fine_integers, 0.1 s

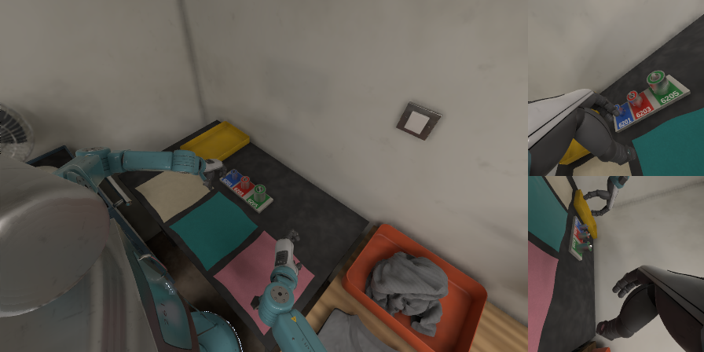R 481 -47 200, 64 1 -77, 39 86 34, 60, tips 15 9 124, 21 84 125, 4 84 125. L 425 374 143, 0 0 -100, -91 -42 0, 62, tips 15 -8 125, 21 -85 125, 4 -86 126. Base. Camera 227 -239 903, 37 53 -76, 83 -56 1
48131,-4739,19951,6544,23807,2544,5982,1522,928,12437,2105,8415,12540,419,8405,12513,42542,37420,14280,-26450,16931,-6,6246,1452,-785,12461,2127,-8508,12549,372,-8554,12582,0,0,0

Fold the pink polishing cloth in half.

46655,-6636,17019,10660,25219,1968,5988,1475,885,12421,2102,8383,12518,416,8391,12509,42509,37421,14231,-26458,16937,0,6259,1457,-794,12463,2123,-8528,12549,376,-8573,12585,17,0,-2
